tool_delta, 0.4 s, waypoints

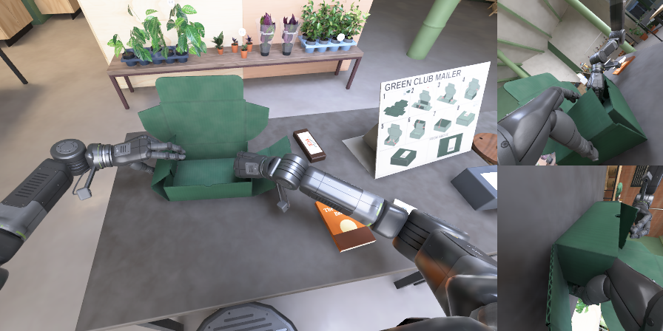R -2 566 475, -3 60 80, -99 6 -8, 0, tips 17 37 124, 21 50 125, 6 49 125, -10 43 55, -22 42 51. L -229 495 415, 60 74 30, -77 64 -5, 96, tips 15 13 123, 24 -106 124, 6 -106 125, -10 -40 66, -22 -39 59. Base. Head -10 48. Camera 596, 1 77 64, 100 -1 0

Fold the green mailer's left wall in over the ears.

R512497509501494500500t502530486i498485493m499489493r500500500l501500500 L502477512500500500500t500500500i500500500m500500500r500500500l500500499 B500500500
